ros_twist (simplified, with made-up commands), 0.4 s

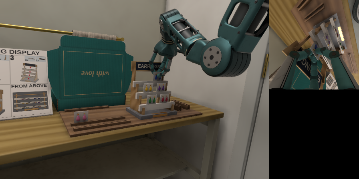R 570 -40 188, 39 3 -92, -55 80 -21, 7, tips 0 -11 152, 12 7 152, -10 6 152. Base. Camera -99 390 254, 89 -42 -19, -42 -90 6

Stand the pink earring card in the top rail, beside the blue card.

twist: {linear: {x: 0.000, y: 0.000, z: 0.000}, angular: {x: 0.00, y: 0.00, z: 0.00}}
gripper: {position: 0.013}
thumb: {thumb_x: 0.000, thumb_y: -0.003, thumb_z: 0.000}
index: {index_x: 0.001, index_y: -0.001, index_z: 0.000}
middle: {middle_x: 0.000, middle_y: 0.000, middle_z: 0.000}
cmd_vel: {linear: {x: 0.000, y: 0.000}, angular: {z: 0.000}}
